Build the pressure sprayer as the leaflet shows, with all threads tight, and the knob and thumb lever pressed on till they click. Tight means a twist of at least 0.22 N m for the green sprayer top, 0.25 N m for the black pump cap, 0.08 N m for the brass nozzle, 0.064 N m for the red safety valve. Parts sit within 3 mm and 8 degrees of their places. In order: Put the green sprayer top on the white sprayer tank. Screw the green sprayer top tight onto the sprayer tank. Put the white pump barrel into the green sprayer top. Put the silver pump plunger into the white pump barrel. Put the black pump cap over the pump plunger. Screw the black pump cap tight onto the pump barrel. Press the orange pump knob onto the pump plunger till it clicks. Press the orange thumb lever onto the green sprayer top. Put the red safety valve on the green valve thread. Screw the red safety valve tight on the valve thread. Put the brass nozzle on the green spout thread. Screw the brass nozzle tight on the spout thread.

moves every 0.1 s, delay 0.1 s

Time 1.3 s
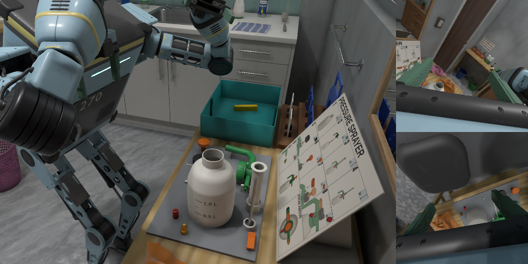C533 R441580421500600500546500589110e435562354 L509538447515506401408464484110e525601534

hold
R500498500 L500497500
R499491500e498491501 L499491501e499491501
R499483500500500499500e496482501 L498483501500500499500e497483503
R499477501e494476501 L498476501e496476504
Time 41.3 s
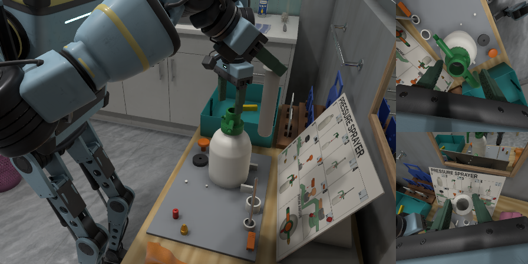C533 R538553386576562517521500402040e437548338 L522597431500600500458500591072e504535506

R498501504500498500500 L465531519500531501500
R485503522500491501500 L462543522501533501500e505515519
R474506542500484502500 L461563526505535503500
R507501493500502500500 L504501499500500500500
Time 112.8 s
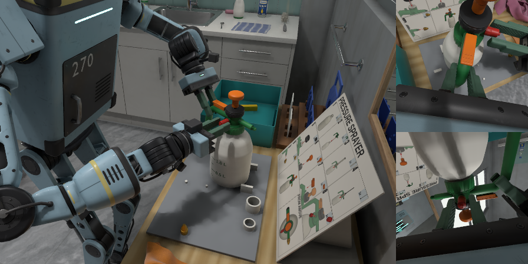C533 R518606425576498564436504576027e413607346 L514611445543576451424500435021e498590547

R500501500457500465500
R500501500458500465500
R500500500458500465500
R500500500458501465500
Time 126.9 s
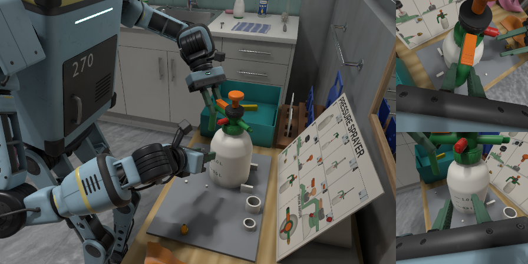C533 R506626413553548570584483448038e403620361 L518611447531576443412500453021e498586553

R483529458459478508500 L514500505500520500500
R482526454460478511500 L515500504500520500500
R481525452461479513500 L515500503500520500500
R481523452463481515500 L515500502500521500500
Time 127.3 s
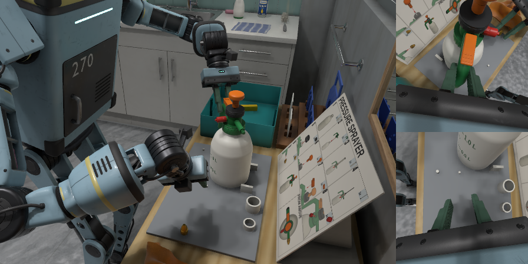C533 R499637397528584546596474488038e413607346 L523611449514576436402500479021e498580559

R482520453465483517500 L514500500500521499500
R486514464474488514500 L514500498500520499500
R494506484488494507500 L514500498500520500500
L514500497500521500500
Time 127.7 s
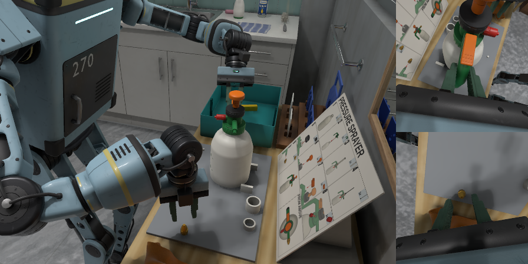C533 R492646377500600502598499520038e423599343 L530610449491576436401501514021e501578555

L514500496500521500500
L513500494500520499500
L513500493500520499500
L510500495500516500500
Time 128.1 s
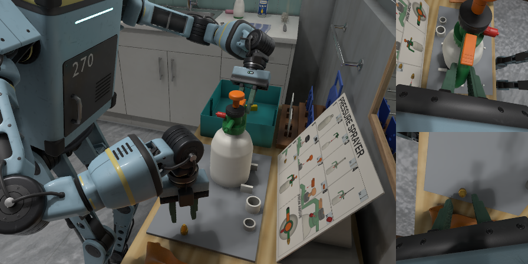C533 R492646377500600501598500521038e424599343 L536610447472576442410501544021e505577544

hold
L501500500
hold
L500500500500500500500
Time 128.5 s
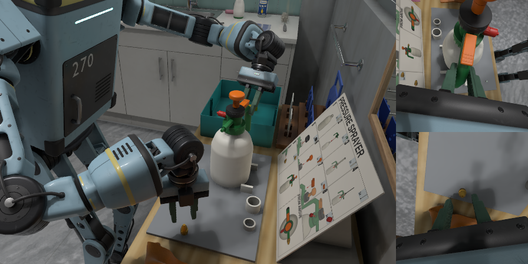C533 R492646377500600501598500521038e424599343 L538610447466576445416501554021e508575537

hold
R500503500
R500515499
R500527497
R500529497
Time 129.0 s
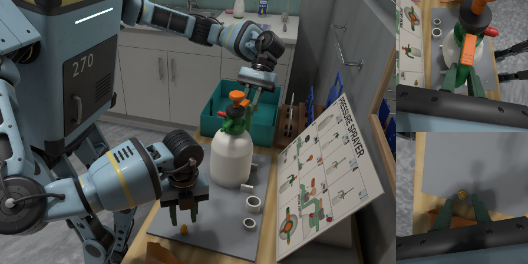C533 R492650376500600501598500521038e423600343 L538610447466576445416501554021e508575537

R500523499
R500513500
hold
hold
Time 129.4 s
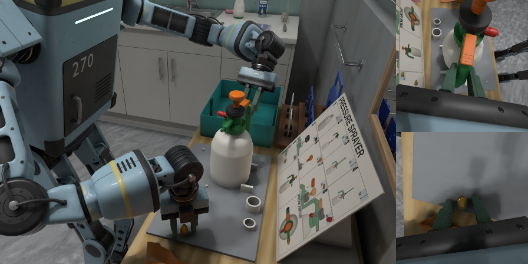C533 R492659376500600501598500521038e422602345 L538610447466576445416501554021e508575537

R500500500499500500470
hold
R500500500
hold
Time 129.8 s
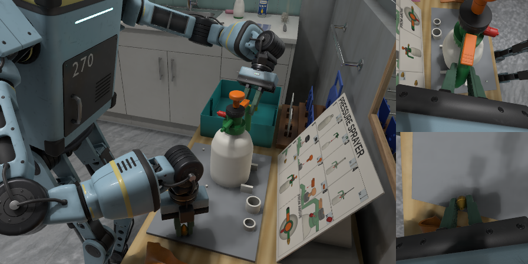C533 R492659376500600500598500521019e422603345 L538610447466576445416501554021e508575537

hold
hold
R500483500502497499500
R501466500503493497500
R503462499505484494500
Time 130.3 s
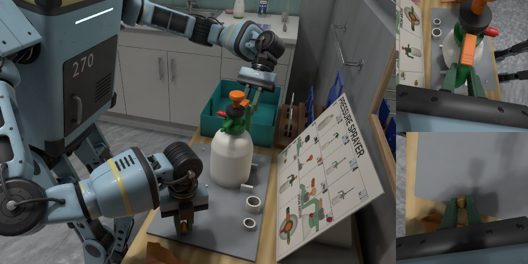C533 R492656376500600501597500523018e422602345 L538610447466576445416501554021e508575537

R504468499508475492500e492482482
R505472499510466487500
R506475499511460483500
R506477500510458480500
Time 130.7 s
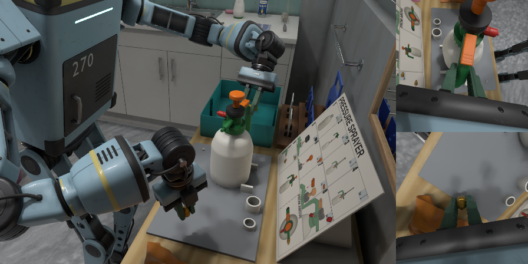C533 R494641376511598514582483555018e418595337 L538610447466576445416501554021e508575537

R507476502508458477500
R508478506506459474500
R509480510505461472500
R509482514503463469500
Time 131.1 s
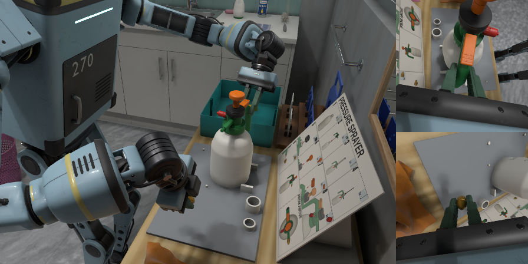C533 R497630378528587541516454587018e410590332 L538610447466576445416501554021e508575537

R509483518502464466500
R510484521500466464500
R511485522498469462500
R511486522497473461500
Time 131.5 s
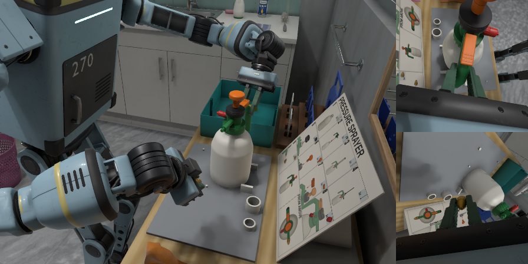C533 R501624385539570559456458579018e405592332 L538610447466576445416501554021e508575537

R510486521497475461500
R510485521496478459500
R510484521495481458500
R509485520494484457500
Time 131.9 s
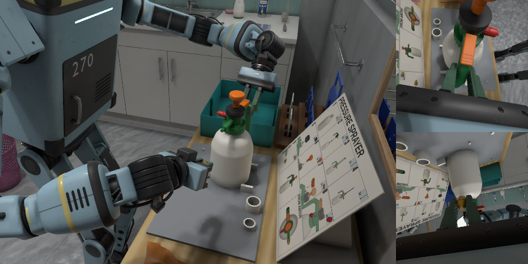C533 R506616395550543575415508552018e404600337 L538610446466576445416501554021e508575537

R509485520493487456500e500532532
R509485520493490456500e503534539
R510486521493492457500e506529539
R511488522494495464500e510521533
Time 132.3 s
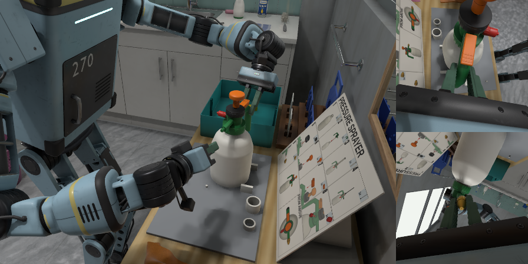C533 R509610403554519582427559535018e404613350 L538610446466576445416501554021e508575537

R512491523496497472500e513515528
R509495516498499483500e510509518
Re504503508
hold
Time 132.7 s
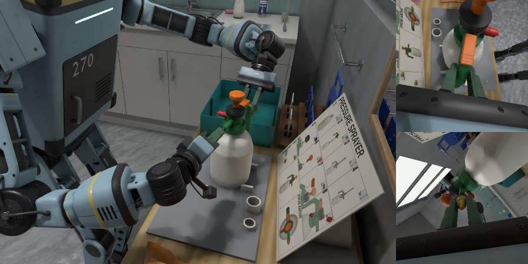C533 R514606411554501584456586527018e409620362 L538610447466576445416501554021e508575537

hold
R500500500
hold
hold
